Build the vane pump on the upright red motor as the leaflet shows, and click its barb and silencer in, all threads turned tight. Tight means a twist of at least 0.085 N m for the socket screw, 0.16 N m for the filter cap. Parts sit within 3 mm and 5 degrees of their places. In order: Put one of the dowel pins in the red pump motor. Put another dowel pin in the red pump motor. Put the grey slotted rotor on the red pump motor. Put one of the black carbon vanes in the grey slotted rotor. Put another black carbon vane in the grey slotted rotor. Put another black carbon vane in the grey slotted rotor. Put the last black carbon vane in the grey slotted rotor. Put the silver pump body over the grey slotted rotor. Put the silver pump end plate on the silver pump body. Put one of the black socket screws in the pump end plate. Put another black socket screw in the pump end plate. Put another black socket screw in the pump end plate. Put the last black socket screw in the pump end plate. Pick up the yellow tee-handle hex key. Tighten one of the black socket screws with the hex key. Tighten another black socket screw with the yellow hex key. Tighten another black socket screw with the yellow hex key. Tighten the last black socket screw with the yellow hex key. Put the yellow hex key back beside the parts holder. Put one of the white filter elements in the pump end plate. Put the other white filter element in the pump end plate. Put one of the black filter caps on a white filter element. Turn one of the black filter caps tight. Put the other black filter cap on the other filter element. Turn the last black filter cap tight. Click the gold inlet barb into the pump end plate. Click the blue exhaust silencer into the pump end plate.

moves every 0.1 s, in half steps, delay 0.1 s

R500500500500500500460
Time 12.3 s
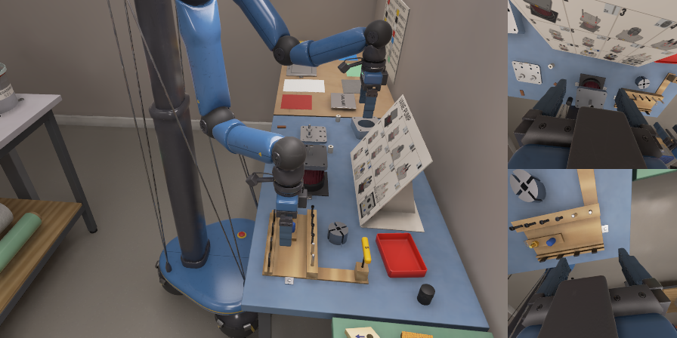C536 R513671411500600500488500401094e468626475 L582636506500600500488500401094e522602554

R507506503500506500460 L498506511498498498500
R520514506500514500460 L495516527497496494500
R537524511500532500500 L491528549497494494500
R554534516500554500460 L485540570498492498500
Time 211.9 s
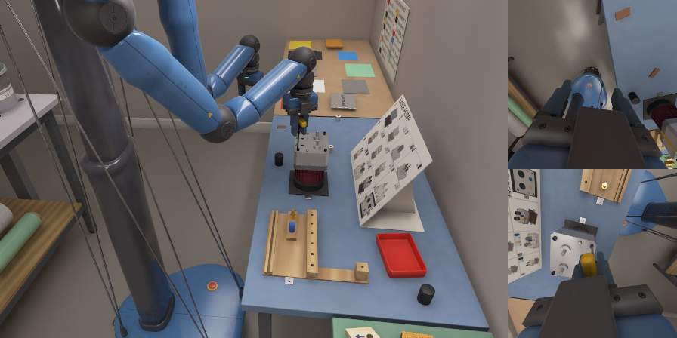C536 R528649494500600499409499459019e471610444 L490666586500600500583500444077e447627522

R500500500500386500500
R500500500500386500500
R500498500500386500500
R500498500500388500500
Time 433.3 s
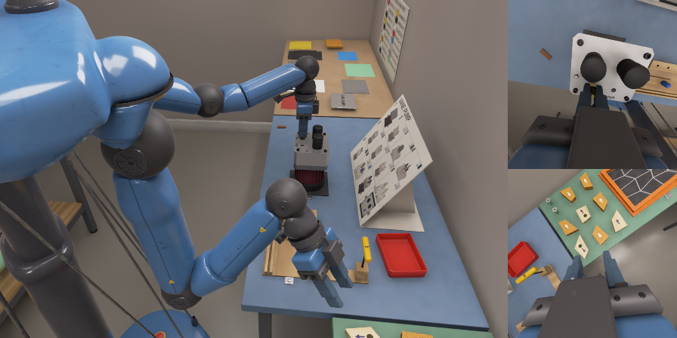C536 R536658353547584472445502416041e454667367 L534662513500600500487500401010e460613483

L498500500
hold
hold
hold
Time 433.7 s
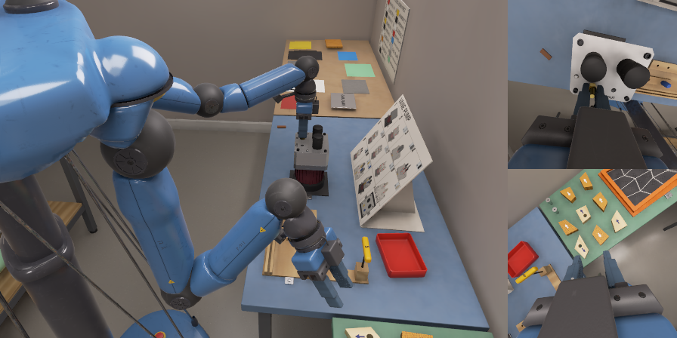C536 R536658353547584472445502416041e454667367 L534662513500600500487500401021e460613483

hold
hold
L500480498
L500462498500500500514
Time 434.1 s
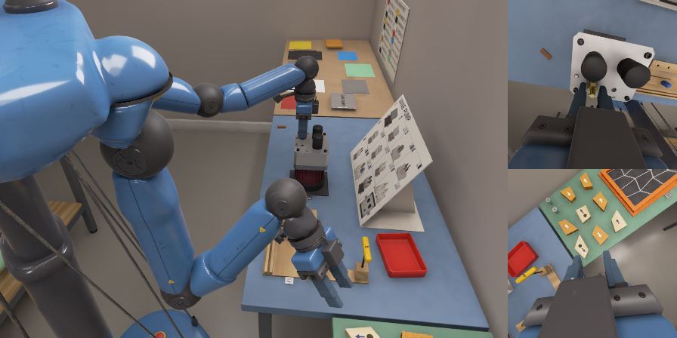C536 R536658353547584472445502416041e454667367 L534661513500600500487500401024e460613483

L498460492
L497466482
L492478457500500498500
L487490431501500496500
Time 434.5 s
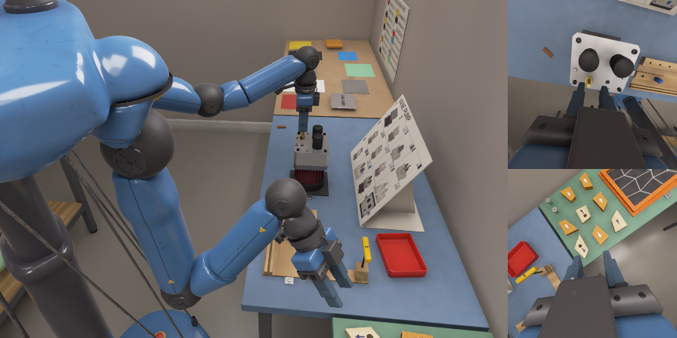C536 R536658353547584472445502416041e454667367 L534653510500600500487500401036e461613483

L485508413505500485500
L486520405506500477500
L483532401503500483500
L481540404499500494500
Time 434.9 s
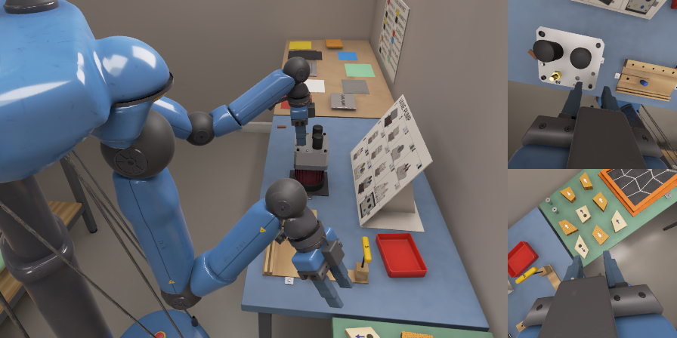C536 R536658353547584472445502416041e454667367 L530655490513599504488505401038e454630472

L482548408496500503500
L483554412495500507500
L481558414496500513500
L479558414497500517500
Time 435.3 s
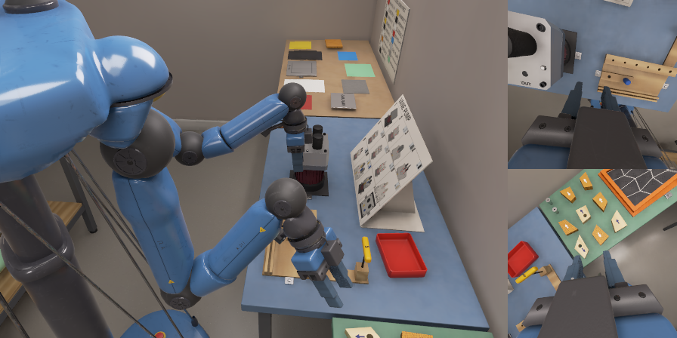C536 R536658353547584472445502416041e454667367 L526667470511599502488503401038e448640461

L480560416497500515500
L483562420498500511500
L484564426499500506500
L488560435
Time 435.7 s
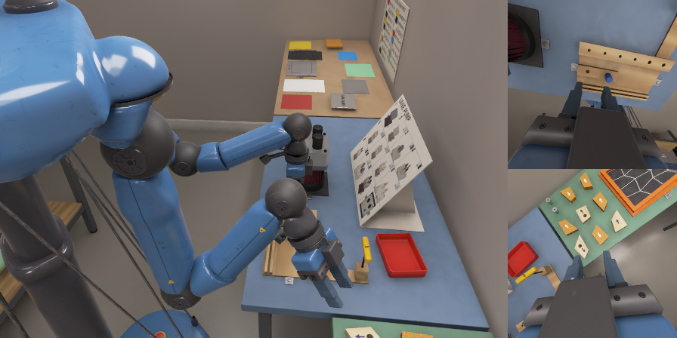C536 R536658353547584472445502416041e454667367 L522680451500600500488500401038e446642453

L493546454
L495532474
L498516488
L499506496
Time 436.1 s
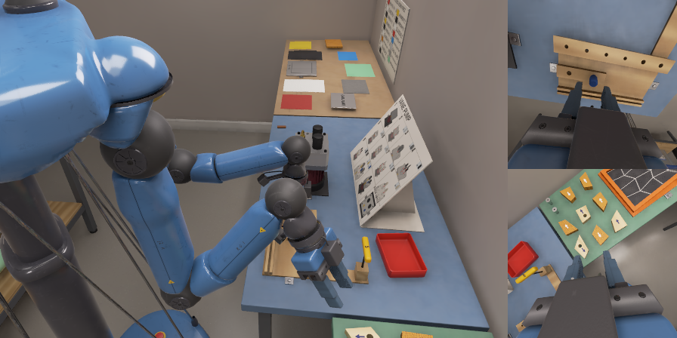C536 R536658353547584472445502416041e454667367 L521690442500600500488500401038e442645448

hold
hold
hold
L500510500
L498524500
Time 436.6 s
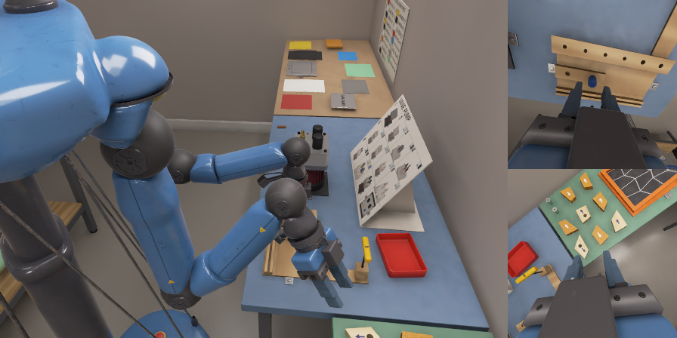C536 R536658353547584472445502416041e454667367 L521690442500600500488500401038e442645448

L498536500
L500540500
L500536500
L500528500
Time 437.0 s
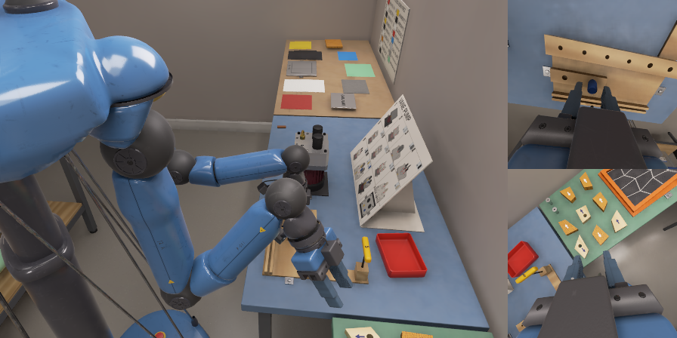C536 R536658353547584472445502416041e454667367 L521698442500600500488500401038e441646448

L500514500
hold
hold
L498500500500500500462
hold
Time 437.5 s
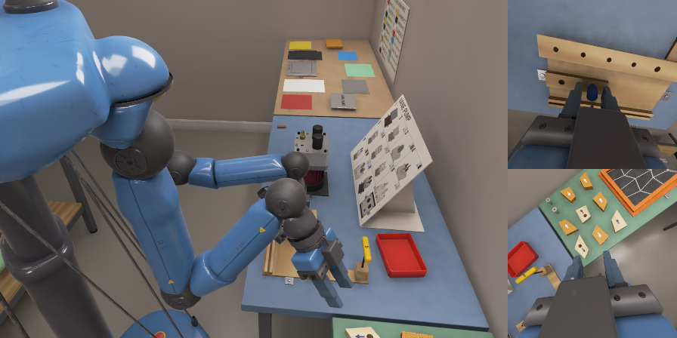C536 R536658353547584472445502416041e454667367 L521701442500600500488500401038e441646448

hold
hold
hold
hold
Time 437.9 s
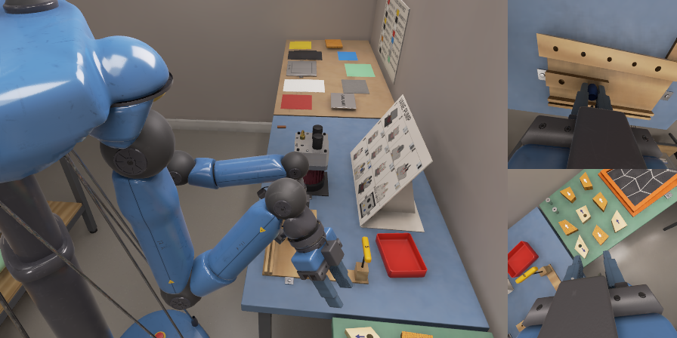C536 R536658353547584472445502416041e454667367 L520702442500600500488500401017e441647448

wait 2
L500482500
L502466500
L503460506
L503460514
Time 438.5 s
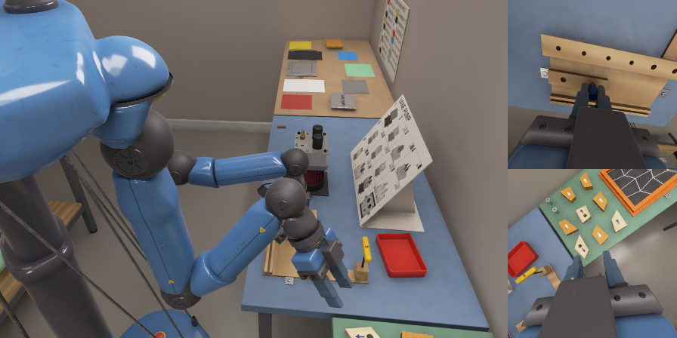C536 R536658353547584472445502416041e454667367 L521698442500600500488500401017e441646448

L508452529
L513440544
L517430556
L518428562
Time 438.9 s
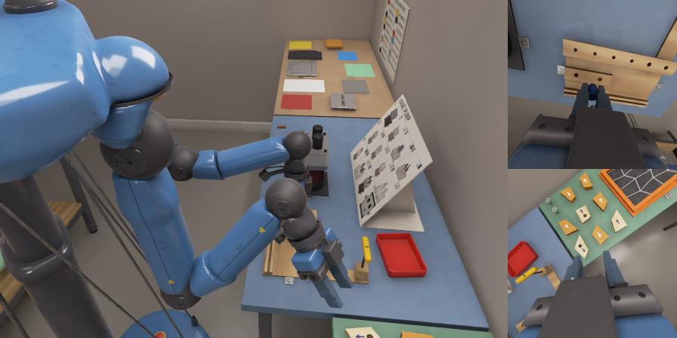C536 R536658353547584472445502416041e454667367 L522687448500600500488500401017e444644451

L519428566501500496500
L520432570500500492500
L520436572502500487500
L521436575503500485500
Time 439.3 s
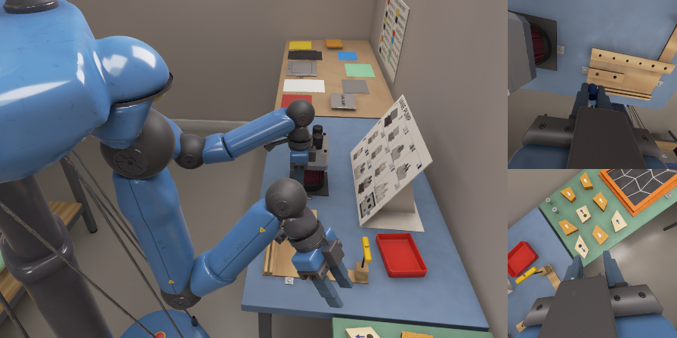C536 R536658353547584472445502416041e454667367 L527671463503600500488500401017e449638457

L519442580504500487500
L518446582504500491500
L515456587502500500500
L511468590501500506500
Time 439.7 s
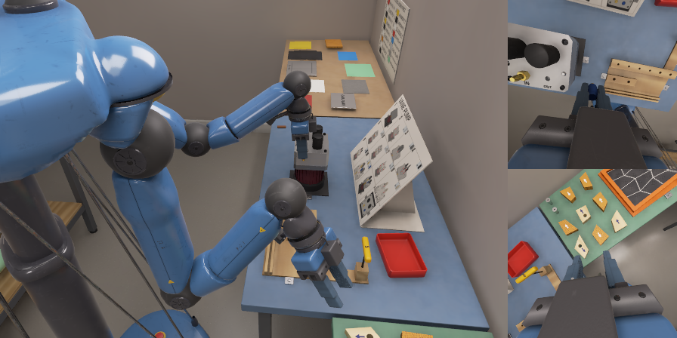C536 R536658353547584472445502416041e454667367 L531658481513599502488504401017e453633466

L506488582497500515500
L501506569496500521500
L499516545497500515500
L498518521
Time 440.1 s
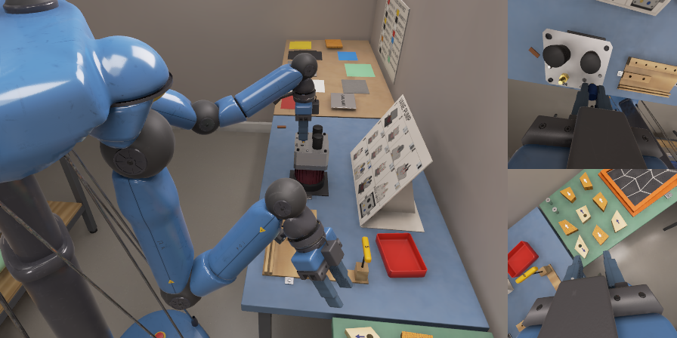C536 R536658353547584472445502416041e454667367 L533655499502600500487500401017e459621476

L499512506
L500504500
L500502500
hold
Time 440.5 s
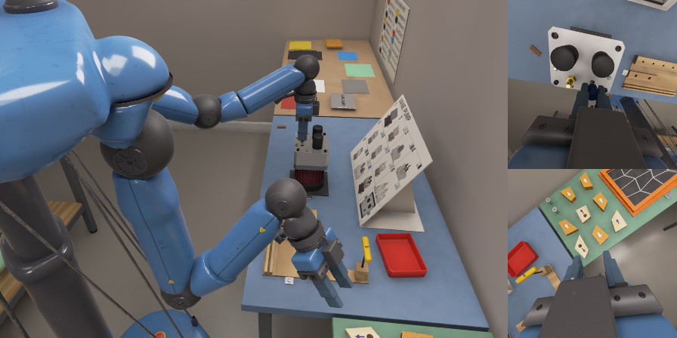C536 R536658353547584472445502416041e454667367 L533657502500600500487500401017e459619478

hold
hold
L500504498
L498510498
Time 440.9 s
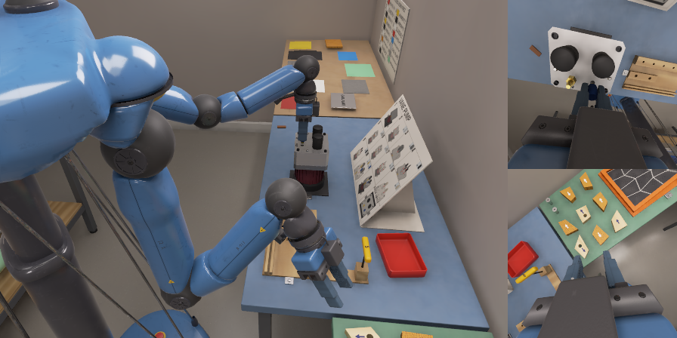C536 R536658353547584472445502416041e454667367 L533658502500600500487500401017e459619478

L498512500
L500510500
L500510500
L500508500
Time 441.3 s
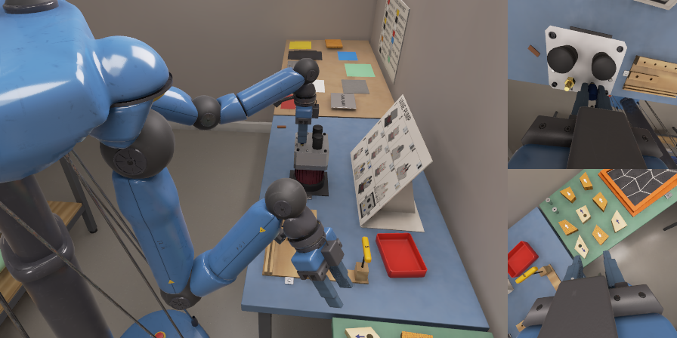C536 R536658353547584472445502416041e454667367 L532660502500600500487500401017e459620478

L500504500
hold
hold
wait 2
L500506500
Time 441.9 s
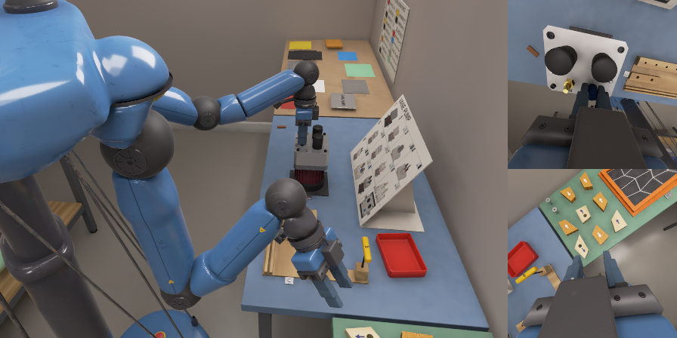C536 R536658353547584472445502416041e454667367 L532661502500600500487500401017e459620477

L500512500
L500514500
L498520500
L498526500500500500500
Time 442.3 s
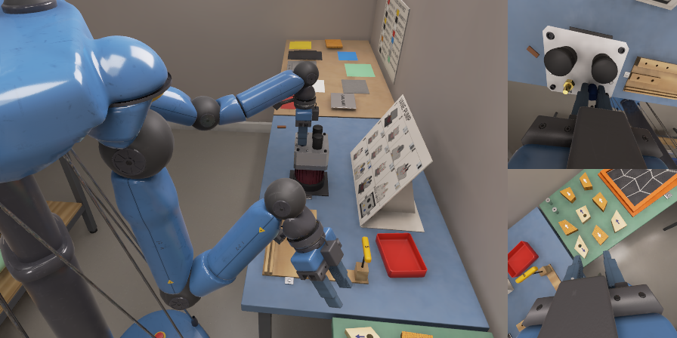C536 R536658352547584472445502416041e454667367 L533662502501600500487500401017e459620478

L498532500
L498534500
hold
hold
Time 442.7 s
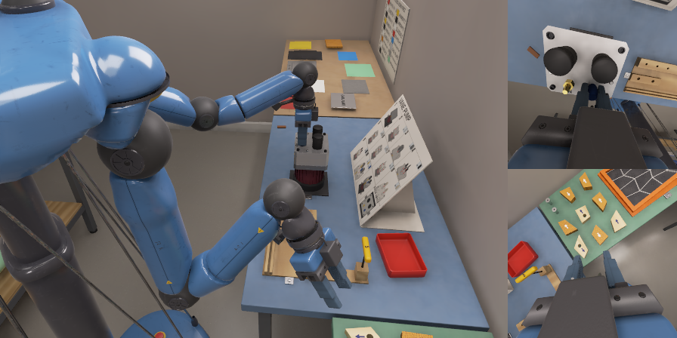C536 R535658352547584472445503416041e454667367 L533662502502600501487501401017e458621477

L500520500
L500510500
L500502500
L500496500
L500494500
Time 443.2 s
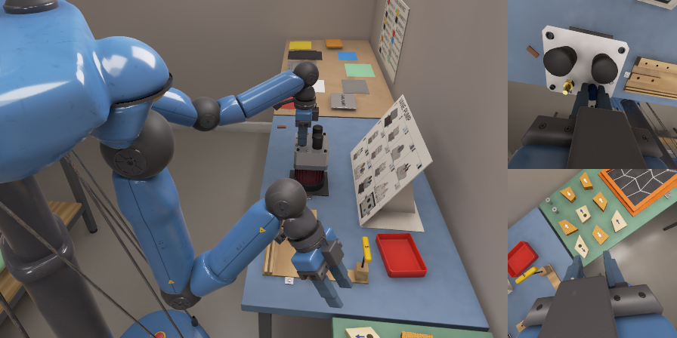C536 R536658353547584472445502416041e454667367 L533662502500600500487500401017e458621477

hold
hold
L500496500
L500498500500500500513
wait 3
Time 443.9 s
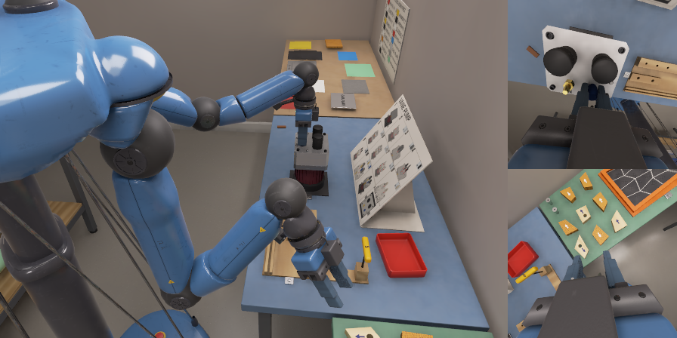C536 R536658353547584472445502416041e454667367 L533662502500600500487500401023e458621477

L498502498
hold
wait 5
L498500500
hold
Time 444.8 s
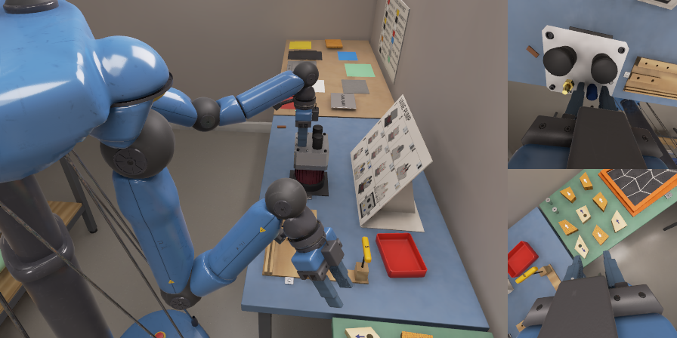C536 R536658353547584472445502416041e454667367 L532662502500600500487500401030e458621477

hold
hold
L500482500
L500464500
L498458500
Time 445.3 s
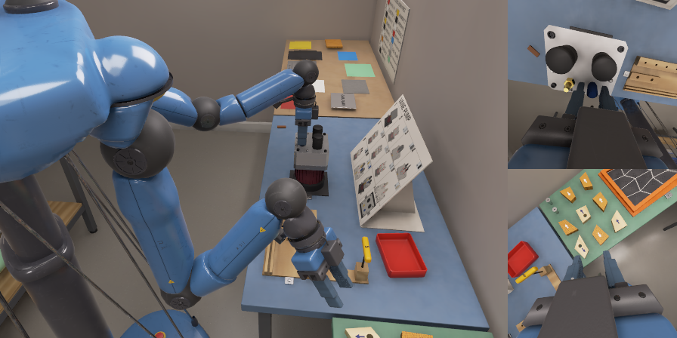C536 R536658353547584472445502416041e454667367 L532660502500600500487500401030e458621477

L493466503501500496540
L479480516507500484540
L460492526511500473540
L439496532514500469540
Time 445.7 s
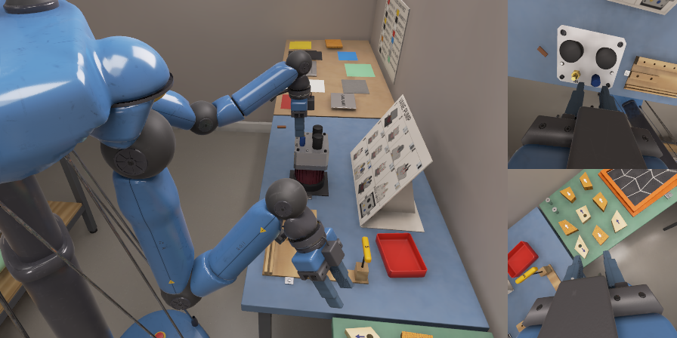C536 R536658353547584472445502416041e454667367 L529654504509600504488505401038e456624478

L424494531514500469534
L421488521515500471500
L424484508515500473500
L441484501510500480500
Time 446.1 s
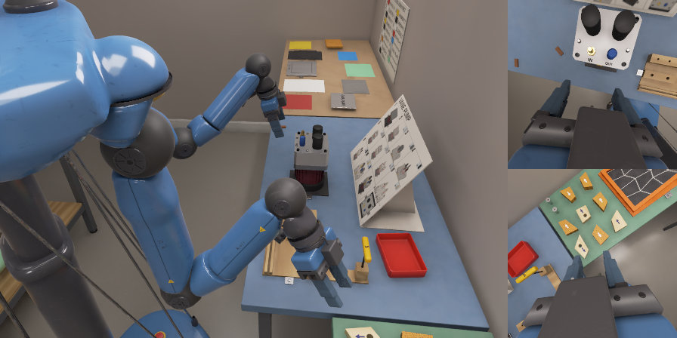C536 R536658353547584472445502416041e454667367 L513651510532593515490519402080e439644476

L461488497506500489500
L481494498503500495500
hold
hold
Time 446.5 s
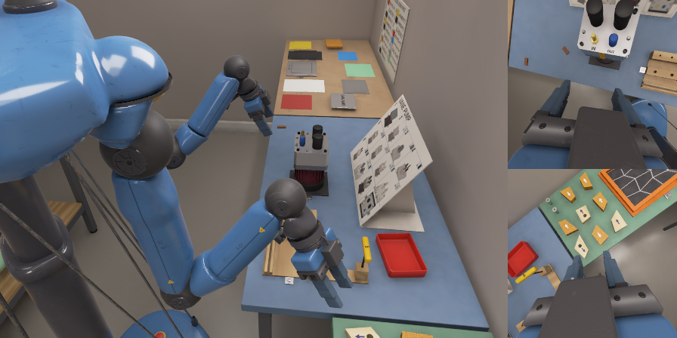C536 R536658353547584472445502416041e454667367 L506649509540590519492524403080e430651474

hold
hold
hold
hold
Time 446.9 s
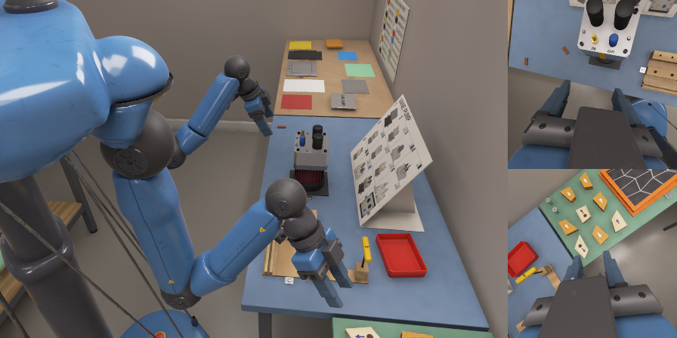C536 R536658353547584472445502416041e454667367 L506649509540590519492524403080e430651474

hold
hold
hold
hold
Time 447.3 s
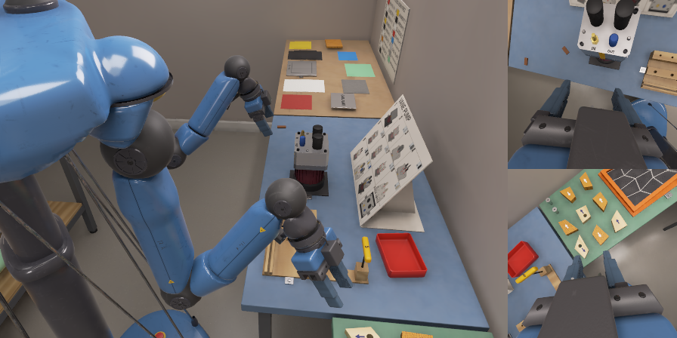C536 R536658353547584472445502416041e454667367 L506649509540590519492524403080e430651474

done
